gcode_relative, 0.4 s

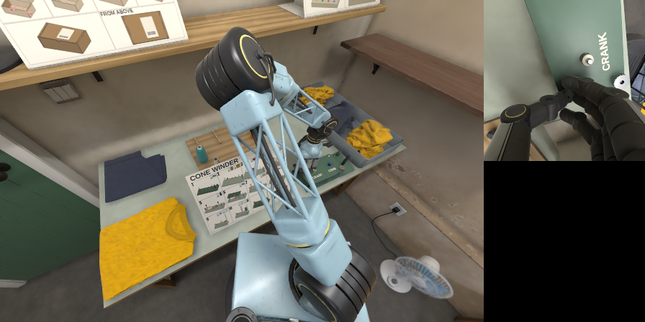R 556 -40 862, -3 3 -100, -99 -17 2, 7, tips 0 -6 170, 30 5 173, 0 24 179, -30 3 173. Base. Camera 13 210 1596, 59 5 -81, 9 -100 0

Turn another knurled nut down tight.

G91 G1 X0.0 Y0.0 Z0.0 A0.0 B0.0 C0.0 S25.6
M100 (thumb) 0.0 -29.6 10.4
M100 (index) 0.0 18.4 5.1
M100 (middle) 0.0 20.1 5.3
M100 (ring) 0.0 20.4 5.2
